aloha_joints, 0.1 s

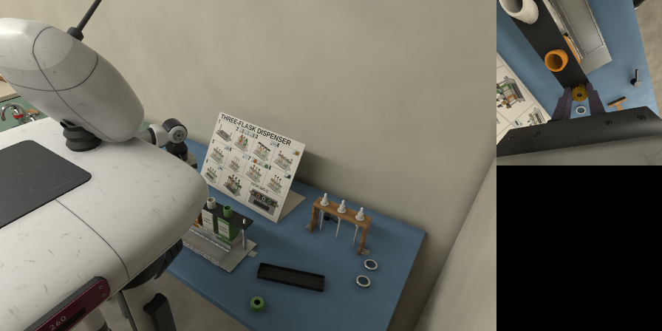R joints -100 103 85 121 77 88 -94, 560 254 140, -1 1 -100, -96 29 1, 27. Torso joints 628. Base. Camera -49 -482 852, 67 49 -56, 59 -81 -1
[-1.747, 1.794, 1.486, 2.112, 1.338, 1.536, -1.644, 0.25, 0.628, 0.000, 0.000, 0.000]

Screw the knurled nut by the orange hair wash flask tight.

[-1.743, 1.751, 1.464, 2.108, 1.359, 1.573, -1.142, 0.18, 0.628, 0.000, 0.000, 0.000]
